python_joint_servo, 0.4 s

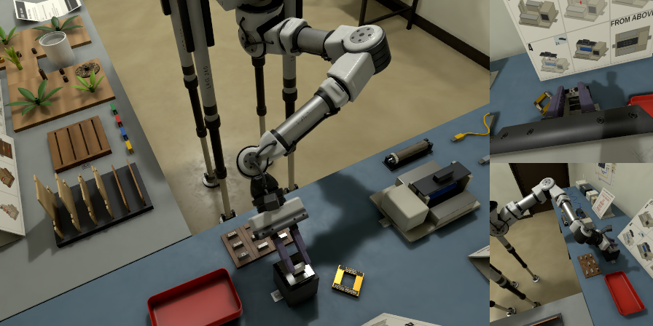R joints -24 107 105 107 138 74 -101, 856 -216 127, 84 4 -54, 4 -100 0, 25. Torso joints 539. Base. Camera 1190 -418 873, -63 22 -75, 40 91 -8
arm.servo_j([-0.413, 1.864, 1.824, 1.871, 2.401, 1.283, -1.766])
arm.gripper.move(0.025)
torso.move(0.539)
base.move(0.000, 0.000, 0.000)

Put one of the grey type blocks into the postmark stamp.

arm.servo_j([-0.408, 1.861, 1.831, 1.865, 2.403, 1.284, -1.762])
arm.gripper.move(0.019)
